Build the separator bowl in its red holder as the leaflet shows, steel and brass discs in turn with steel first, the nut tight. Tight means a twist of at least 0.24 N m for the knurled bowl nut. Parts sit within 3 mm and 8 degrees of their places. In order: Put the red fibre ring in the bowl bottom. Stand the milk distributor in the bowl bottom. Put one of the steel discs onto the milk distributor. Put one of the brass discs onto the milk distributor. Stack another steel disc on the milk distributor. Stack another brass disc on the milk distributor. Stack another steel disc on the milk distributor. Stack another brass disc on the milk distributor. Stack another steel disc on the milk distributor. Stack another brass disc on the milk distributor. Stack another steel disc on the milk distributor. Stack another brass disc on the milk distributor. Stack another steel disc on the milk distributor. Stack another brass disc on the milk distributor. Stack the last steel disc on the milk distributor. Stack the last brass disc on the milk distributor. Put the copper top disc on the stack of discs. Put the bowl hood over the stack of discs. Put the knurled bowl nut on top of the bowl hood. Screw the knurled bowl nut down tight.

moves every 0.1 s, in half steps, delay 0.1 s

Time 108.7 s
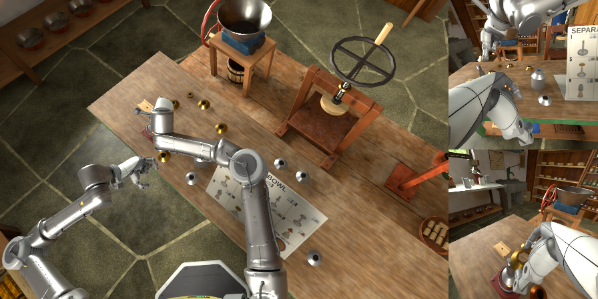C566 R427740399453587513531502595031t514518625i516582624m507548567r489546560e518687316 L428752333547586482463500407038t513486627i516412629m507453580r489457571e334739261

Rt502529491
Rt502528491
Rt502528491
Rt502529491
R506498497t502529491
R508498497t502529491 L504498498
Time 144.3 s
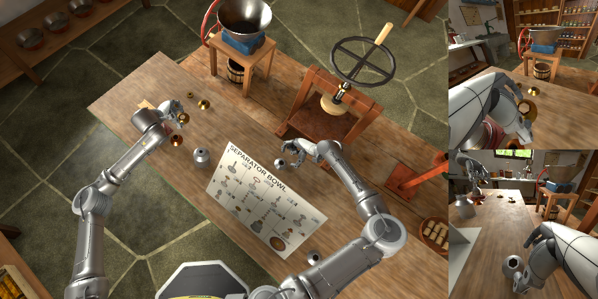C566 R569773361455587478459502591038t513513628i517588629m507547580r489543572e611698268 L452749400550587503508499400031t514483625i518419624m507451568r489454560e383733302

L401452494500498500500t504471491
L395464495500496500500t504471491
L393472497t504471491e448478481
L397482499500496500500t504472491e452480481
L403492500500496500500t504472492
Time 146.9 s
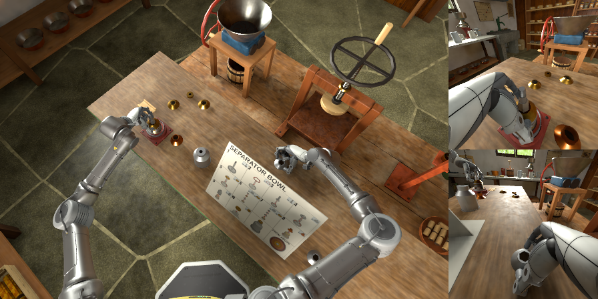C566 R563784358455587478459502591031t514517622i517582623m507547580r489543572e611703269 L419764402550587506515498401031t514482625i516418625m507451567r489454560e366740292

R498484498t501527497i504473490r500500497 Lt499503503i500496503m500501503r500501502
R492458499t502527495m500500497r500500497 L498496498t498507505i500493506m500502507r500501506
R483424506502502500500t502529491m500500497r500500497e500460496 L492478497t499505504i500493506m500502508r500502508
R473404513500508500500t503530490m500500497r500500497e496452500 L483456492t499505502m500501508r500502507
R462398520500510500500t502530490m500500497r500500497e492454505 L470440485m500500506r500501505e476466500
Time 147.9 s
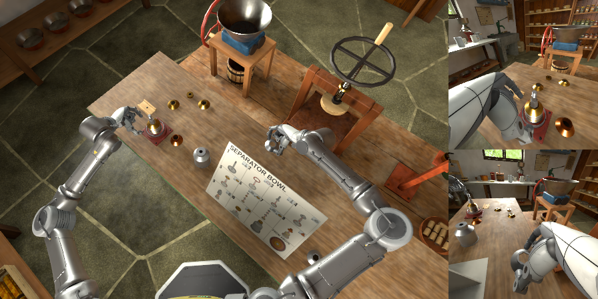C566 R546749368453587483471503596031t514517625i516581624m507547570r489545562e608686271 L410748390549587505513499401042t512489630i516409632m507453580r489457571e354734286

R418442539502514502500t502529491m500501498r500501499 L486510407500506498500
R413450537500514500500t502529491r500502499e457472549 L491514414500506498500
R407458536500514500500t502529491e449472554 L493512434500508500500
R405462536502516500500t502529490 L495510454
R403470536502516500500t502529490 L497506474
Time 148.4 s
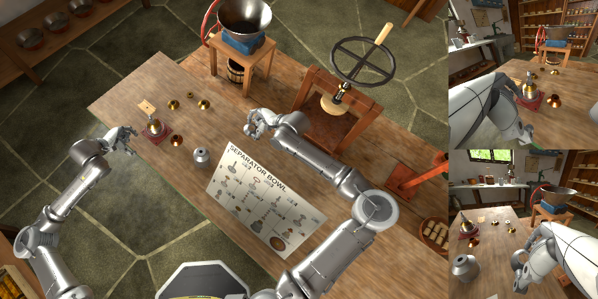C566 R523736379451587489483503599031t514517625i516581624m507548568r489547560e598678282 L407751369549587504507501400042t512489630i516409632m507453580r489457571e340739270

R401476534502516500500t502529490
R399482531500518500500t502529491
R396486529500518502500t502529491e429496556
R396492525502518502500t502529491e427500554
R396496523502518500500t502529491
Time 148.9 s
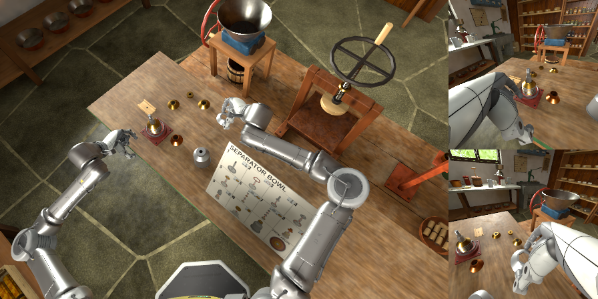C566 R496730389450587497499503600031t514517625i516581624m507548568r489547560e582674296 L407752367550587503507500400042t512489630i516409632m507453580r489457571e339739268

R395500519500518500500t502529491
R395504517500520502500t502529491i505474490
R395506513502520502500t502529491e408518546
R394508509502522500500t501529491e400512541
R394510505502524500500t502529491e395512535
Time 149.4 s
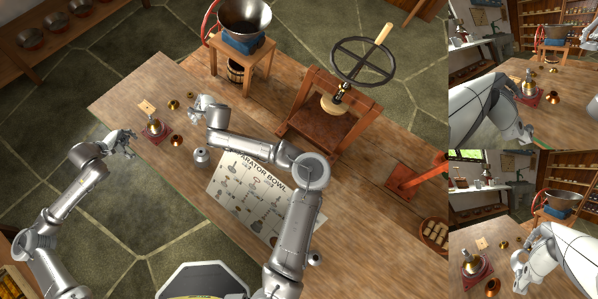C566 R467732394450587506516502599031t514517624i519581624m507548568r489547560e561677308 L407752367550587503506500400042t512489630i516409632m507453580r489457571e339739268

R394512503502524500500t501529491
R396516501500526500500t502529491
R397518499500530500500t502529491i502475490 L502498498
R403520496502532500500t502529491e372524509
R415522497502532500500t502529491e377526501
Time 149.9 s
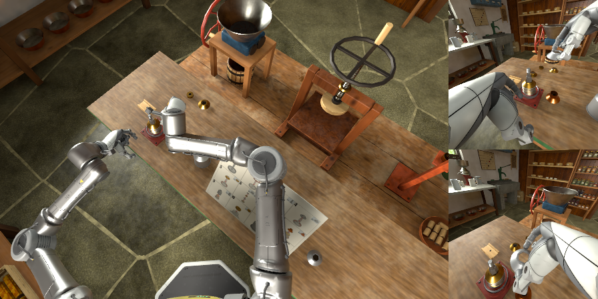C566 R438736396454587518540503592031t514517624i518581624m507548568r489547560e531681316 L406752367550587503506500400042t512489630i516409632m507453580r489457571e339739268

R438520500502524500500t502529491e401528496
R460520504500514500500t502529491e431526493
R484510504t502529491
R498502500t502529491
Rt502529491
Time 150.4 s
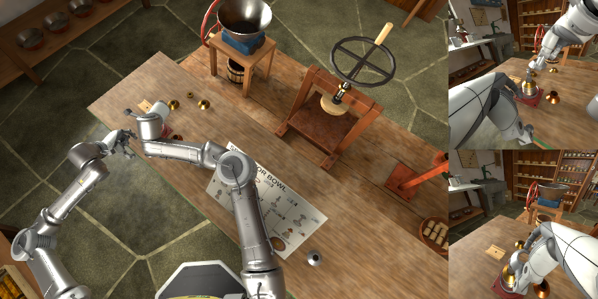C566 R425741397457587525553502585031t514517624i517581624m507548568r489547560e510686315 L406752367550587503506500400042t512489630i516409632m507453580r489457571e339739268

Rt502529491
Rt502529491
Rt502529491
R504498498t502529491
R506498497t502529491i504474491 L504498500
R506498497t502529491
Rt502529491 L504498498
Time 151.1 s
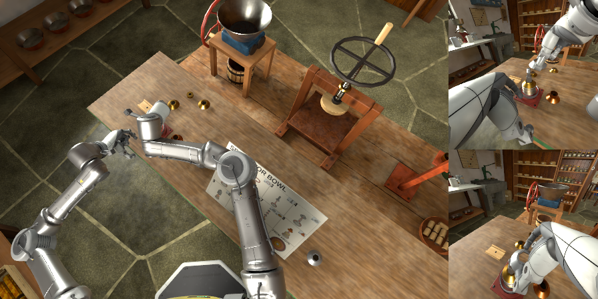C566 R426741397457587525553502585031t514517624i517581624m507548568r489547560e510686315 L406752367550587503506500400042t512489630i516409632m507453580r489457571e339739268

Rt502528491i503474490
Rt502528491
R492500505t502528491
R474506517t502528491
R464528520500498500500t502528491
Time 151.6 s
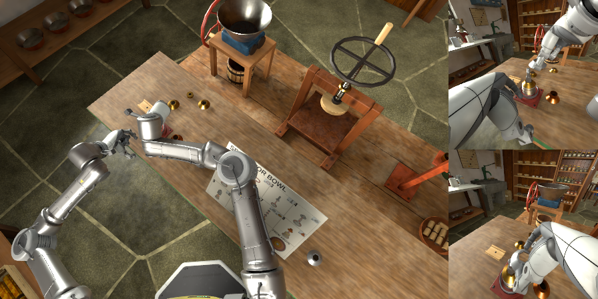C566 R425741398457587525553502585031t514518624i516582625m507548568r489547560e509686315 L407752367550587503506500400042t512489630i516409632m507453580r489457571e339739268

R471558515t502528491
R487572507t502528491i505473489e467558493
R500570502502500502500t502528491e482548498
R504556498t502527491
R504546496t502527491
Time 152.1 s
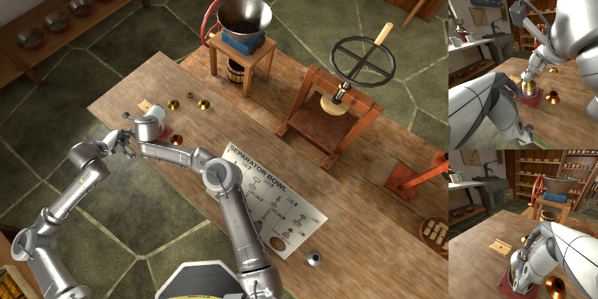C566 R419756402457587524552502585031t514518624i517582625m507548568r489547560e499698313 L407752367550587503506500400042t512489630i516409632m507453580r489457571e339739268

R502534496t500514497i501485496
R502516498t500500501i499500500
R504504498t500499501i500501501
Rt500499501
Rt500498502i501502502
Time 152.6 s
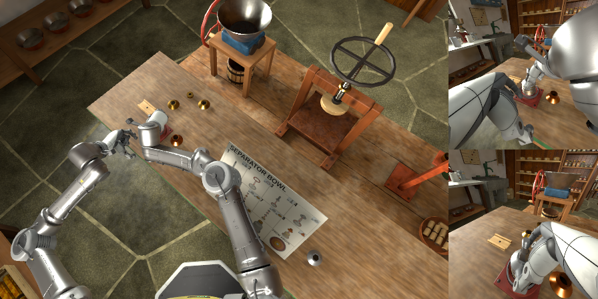C566 R419764402457587525552502585031t514518625i517582625m507548568r489547560e498703313 L407752367550587503506500400042t512489630i516409632m507453580r489457571e339739268

R502498496t499496503i500505504m500499505r500498504
R506486495t498492505i499507505m500498508r500499505
R511462491t499495504i499506504m500499509r500499506
R528442479498498500500t499495502m500500507r500499506e541452510
R550434463496494500500
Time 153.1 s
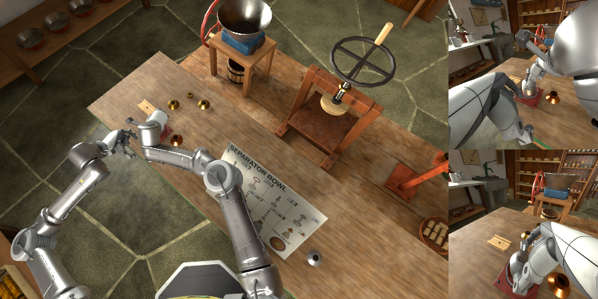C566 R420760401456587525552502585041t512511630i517590631m507547575r489546565e500701314 L407752367550587503506500400042t512489630i516409632m507453580r489457571e339739268

R567432451492488499500t500501500m500500503r500498504
R577434446488484499500t500501500
R581438445486480499500e606438497
R581438447486478499500
R581438449486476499500
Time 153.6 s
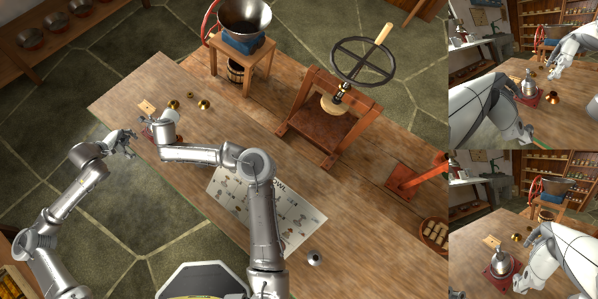C566 R436744389454588514543508590042t512511630i516591632m507547580r489543571e527683316 L407752367550587503506500400042t512489630i516409632m507453580r489457571e339739268

R581436451486474499500
R581436451488476501500
R581434451488476503500e591458464
R581436449490476503500e586460459
R581436445492478503500
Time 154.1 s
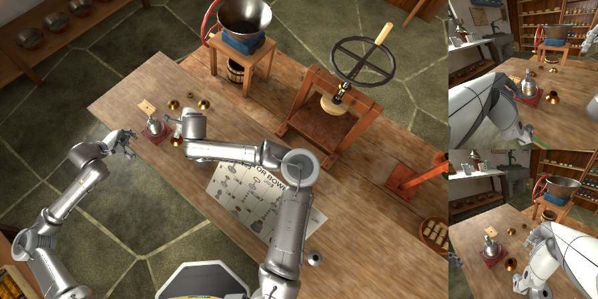C566 R457727376452588495523517596042t512510630i516591632m507547580r489543571e554671309 L407752367550587503506500400042t512489630i516409632m507453580r489457571e339739268

R581442443494480503500
R578442442494480503500
R578444440496480502500
R580446437496480502500
R580448435498480502500e572486434
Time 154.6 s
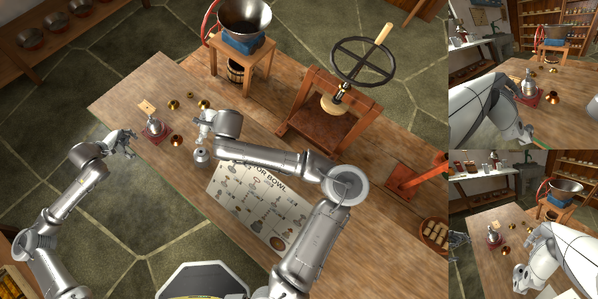C566 R478712360452586483504522598042t512510630i516591632m507547580r489543571e578664294 L407752367550587503506500400042t512489630i516409632m507453580r489457571e339739268

R578448434498482504500e567488431
R577450432500482504500e565494429
R577452430502482504500e563498425
R577454428502482504500
R577456428502482504500
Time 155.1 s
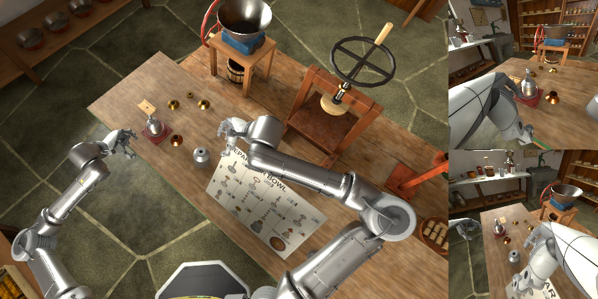C566 R499699342452585477488520597042t512510630i516591632m507547580r489543571e597661274 L407752367550587503506500400042t512489630i516409632m507453580r489457571e339739268

R575458428504480504500
R575458426504480504500
R575458424506480503500
R574460422510478503500
R572462422512476503500
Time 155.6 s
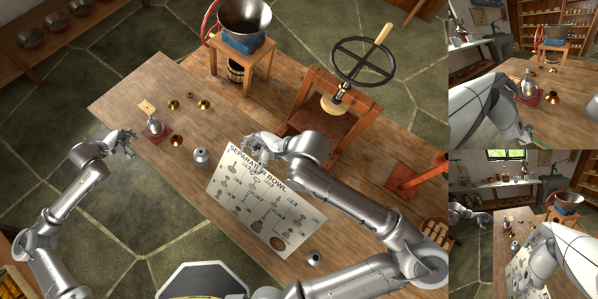C566 R519688323453584473472514595042t512510630i516591632m507547580r489543571e611664250 L407752367550587503506500400042t512489630i516409632m507453580r489457571e339739268

R569464427514476503500
R558470438514478503500
R541478451512484503500
R523488471506490501500
R509494487
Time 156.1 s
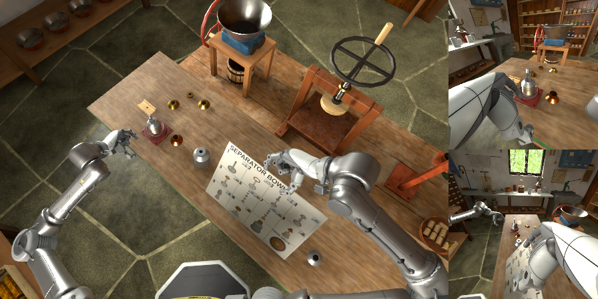C566 R535680306456586477454501589042t512510630i516591632m507547580r489543571e617668228 L407752367550587503506500400042t512489630i516409632m507453580r489457571e339739268

hold
hold
hold
hold
hold
R498498498
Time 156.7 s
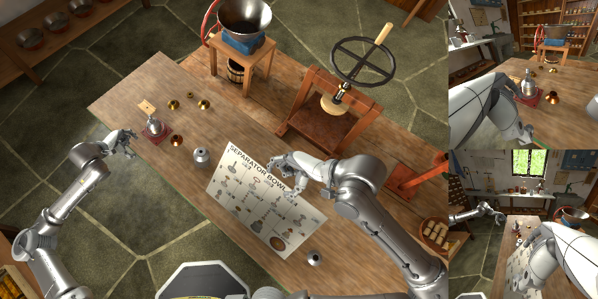C566 R537679304456587476453500588042t512510630i516591632m507547580r489543571e617668226 L407752367550587503506500400042t512489630i516409632m507453580r489457571e339739268

hold
hold
hold
R500494496 L500494498
R500486496e500486504 L500486498e500484502
R498472496e500472504 L500472498e500470500
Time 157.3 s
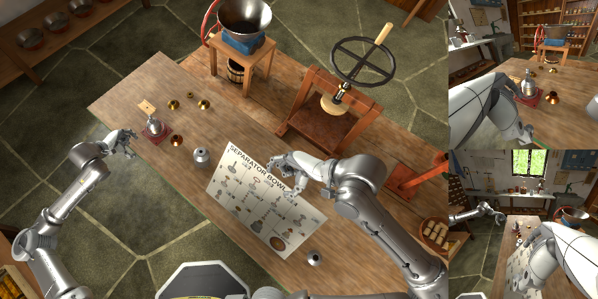C566 R536679304456586476453500588042t512510630i516591632m507547580r489543571e617668226 L407752367550587503506500400042t512489630i516409632m507453580r489457571e339739268

R498460496e498460504 L500458498e500460502
R500450496e499456508 L498450496e500456504
R500446498e499456508 L498446498e500454504
R498452498e499456508 L500452498e502458504
R498458498e498458504 L500458498e502460502
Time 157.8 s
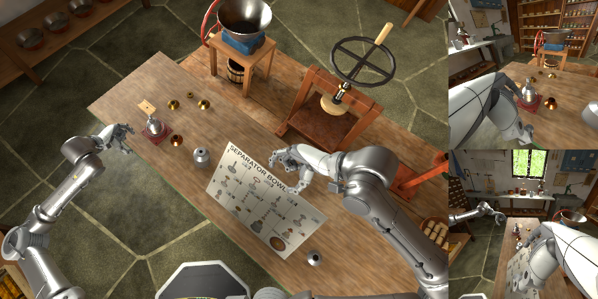C566 R536667304456587476453500588042t512510630i516591632m507547580r489543571e617659227 L407739367550587503506500400042t512489630i516409632m507453580r489457571e338728268

R500458498e500458504 L500458498e502460502
R500458498e500458504 L498458498e502460502
R500458496e500458504 L500458498e502460502
R500458496e500458504 L500458498e502460502
R500458496e498458504 L500456498e502460502
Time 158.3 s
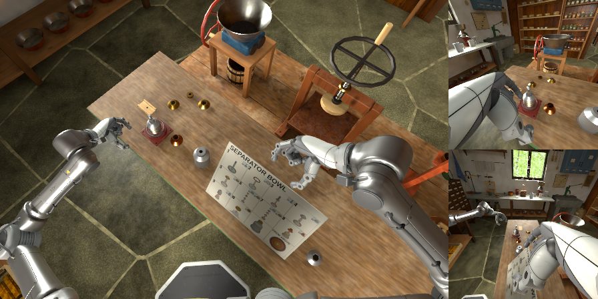C566 R536656304456586476453500588042t512510630i516591632m507547580r489543571e617648227 L407728367550587503506500400042t512489630i516409632m507453580r489457571e339717268

R498458498e498458504 L500458498e502460502
R498458498e498458504 L500458498e502460502
R500464498e500458502 L498464498e502464500
R500476496e500466500 L498476496e502472498
Re500482502 L500490496
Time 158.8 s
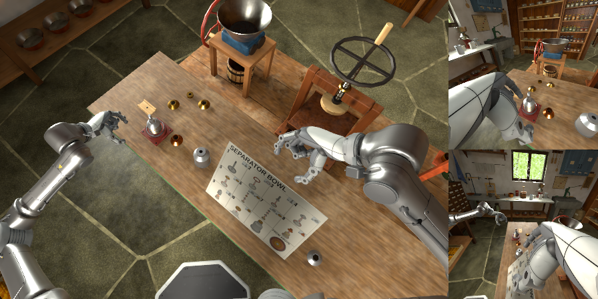C566 R536646304456587476453500588042t512510630i516591632m507547580r489543571e617636227 L407718367550587503506500400042t512489630i516409632m507453580r489457571e339706268

hold
hold
hold
hold
hold
B502504497
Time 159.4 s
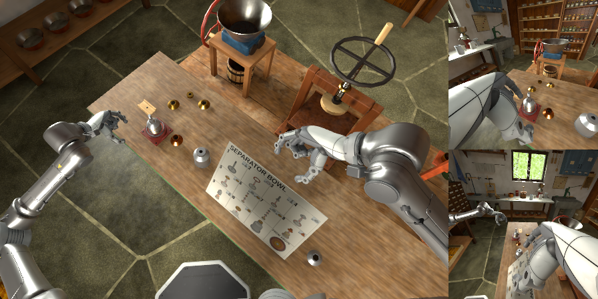C566 R536645304456586476453500588042t512510630i516591632m507547580r489543571e617634226 L407718367550587503506500400042t512489630i516409632m507453580r489457571e339705268

B506511493
B511519488
L492502501500502498500 B515525483
B519532479
B523538475
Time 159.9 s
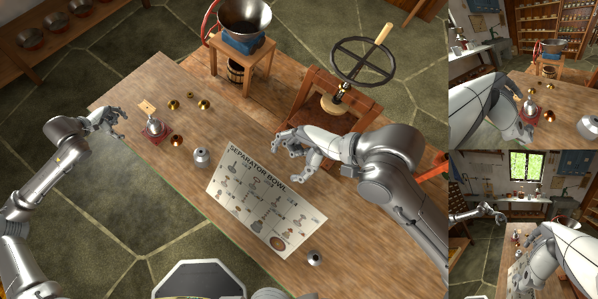C566 R533645306455586478456500590042t512510630i516591632m507547580r489543571e611634226 L406718372550587501503500400042t512489630i516409632m507453580r489457571e334705276

B527543470
B529547467
B532552465
B534555462
B536558460
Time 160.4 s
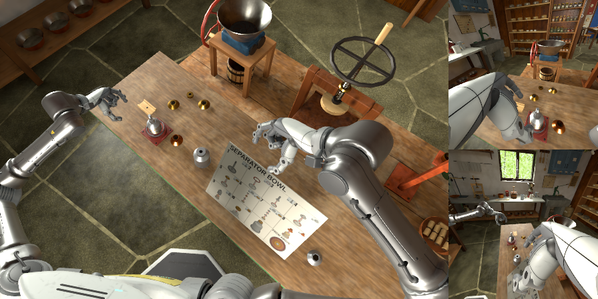C566 R521645312453586483466500594042t512510630i516591632m507547580r489543571e589634223 L402718392550587495491500400042t512489630i516409632m507453580r489457571e319705305

B537559460
B538560459
B537560459
R500498498 B537559459
B536558461
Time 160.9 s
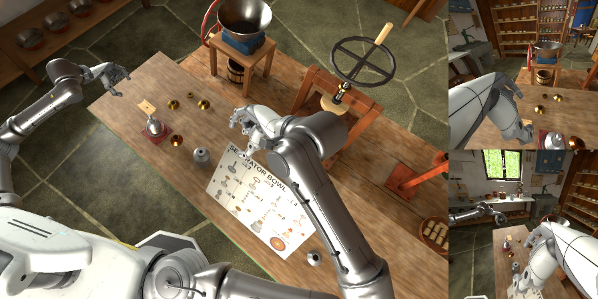C566 R507645321451587489479500598042t512510630i516591632m507547580r489543571e560634224 L400718417549587488477500403042t512489630i516409632m507453580r489457571e306705346

B534555462
B531551465
B529547468
B526543471
B523537474
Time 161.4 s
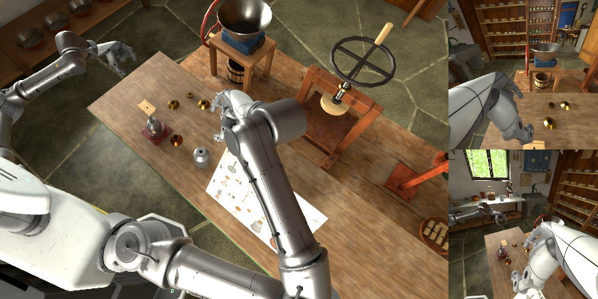C566 R492645334450587497495500600042t512510630i516591632m507547580r489543571e533634228 L402718445547586481463500407042t512489630i516409632m507453580r489457571e298705384

B519531479
B514525484
L502496496 B510518488
B506510493
hold
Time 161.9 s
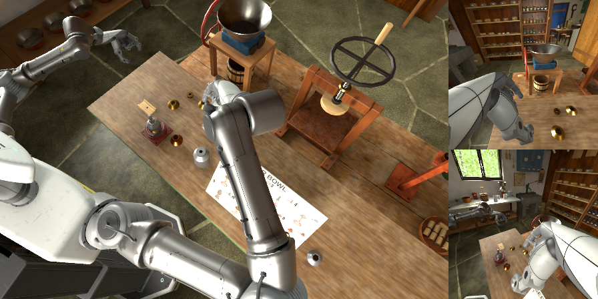C566 R487645341450587500502500600042t512510630i516591632m507547580r489543571e519634232 L404718458545586478456500410042t512489630i516409632m507453580r489457571e297705405

hold
hold
hold
hold
hold
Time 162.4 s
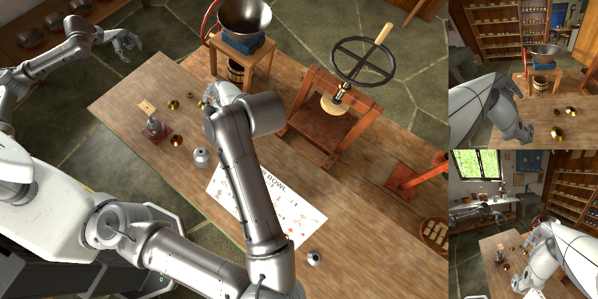C566 R487645340450586501502500600042t512510630i516591632m507547580r489543571e519634233 L405717458545587478456500410042t512489630i516409632m507453580r489457571e297705406

hold
hold
L516510494500506500500
L535524492500512500500t500498498i500501498
L557540490500516500500t500497500i500503500
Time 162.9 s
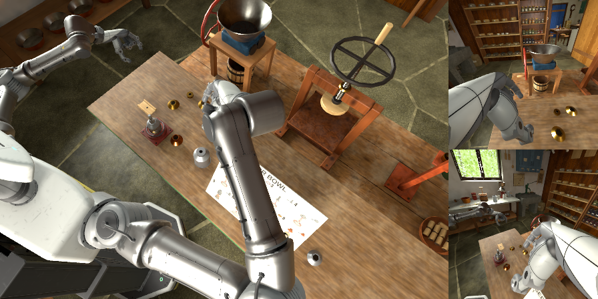C566 R487645340450587501502500600042t512510630i516591632m507547580r489543571e519634233 L406719458544587477454500411042t512489630i516409632m507453580r489457571e298705407

L571552489500518500500t501488499i501512499m500500498r500500498
L579558488500518500500t500498499i500501499m500500501r500500501
L581560486500518500500t500492498i501506498m500500499r500500499
L581560484500516500500t500487497i501512497m500500497r500500497
L581560484502514500500t499505500i499496499m500500501r500500501
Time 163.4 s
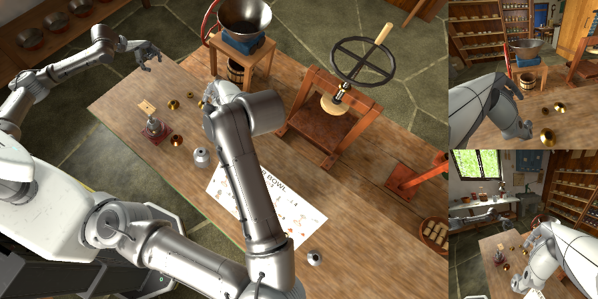C566 R487645341450587501502500600042t512510630i516591632m507547580r489543571e519634233 L425733455539587469440499420032t514482628i517415630m507453580r489457571e314711409

L581560484502514500500t499504501i500497500m500500501r500500501
L579560484500514500500t499499500i501502499m500500499r500499499
L579560484500514498500t500505499i500495499m500499501r500500501
L579562484502514498500r500500501
L579564484502514500500i499492500m500500502
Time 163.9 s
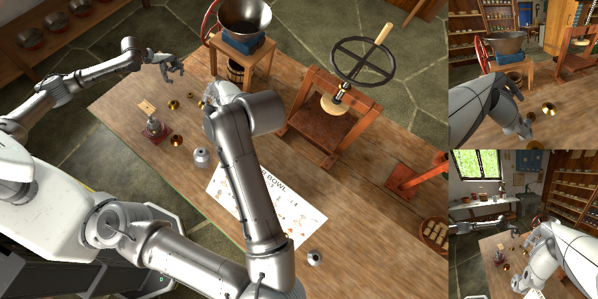C566 R487645341450587501502500600042t512510630i516591632m507547580r489543571e519634233 L448750451534586463429498430026t514479628i517420629m507453578r489456570e335716408

L577562482502514500500
L571562483500516500500
L564560481500518500500
L548550481502514500500
L527536485502508500500
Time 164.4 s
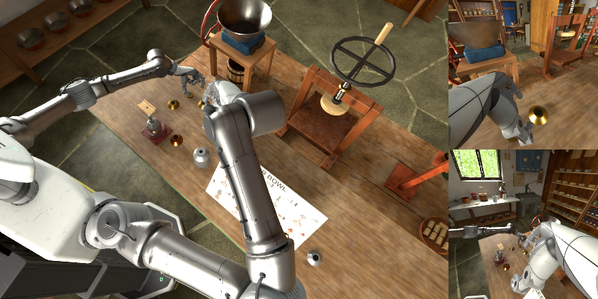C566 R487645340450587501502500600042t512510630i516591632m507547580r489543571e519634233 L468767446528586458419498442038t513487627i517412629m507453580r489456571e360716404

L509518491502504500500
hold
hold
hold
hold
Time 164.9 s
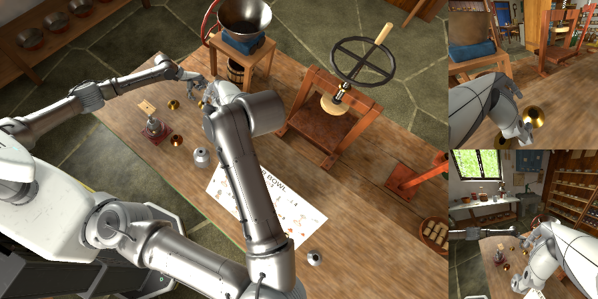C566 R487645340450587501502500600042t512510630i516591632m507547580r489543571e519634233 L472773444526587457416498445038t513487627i517412629m507453580r489456571e366716401

hold
hold
L496496498
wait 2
L496498498
hold
L500504496
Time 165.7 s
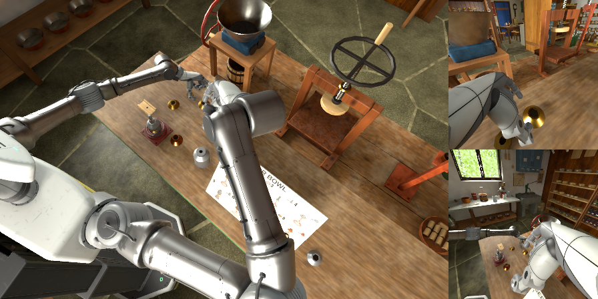C566 R487645340450586501502500600042t512510630i516591632m507547580r489543571e519634233 L472773445526587458416498445038t513487627i517412629m507453580r489456571e366716401

L505518487
L508532481500502500500
L510540477
L510538479
L508530481
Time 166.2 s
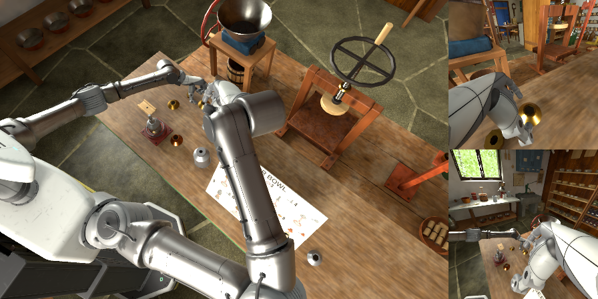C566 R487645340450586501502500600042t512510630i516591632m507547580r489543571e519634233 L474779441525587457416498446038t513487627i517412629m507453580r489456571e370718399

L503518486t501496496i500504497
L499514490t502494495i500505495
L497514494i500505496
Li500506498
Lt499503504i500506500
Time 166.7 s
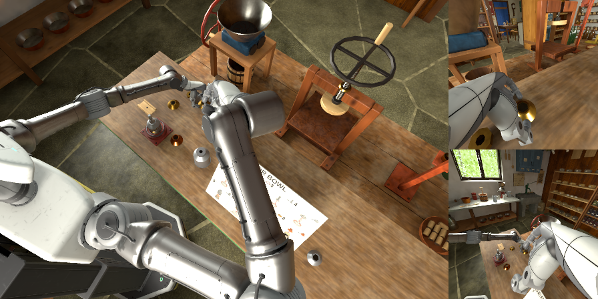C566 R487645340450587501502500600042t512510630i516591632m507547580r489543571e519634233 L475783439525587457416498446031t514482622i517416624m507453580r489456571e372719396

hold
Lt500492503i501509498m500500499r500500499
Lt501482498i503519493m500500497r500500497
L493498495t502473494i504527489m500500496
L491476493500500498500t502474494r500500497
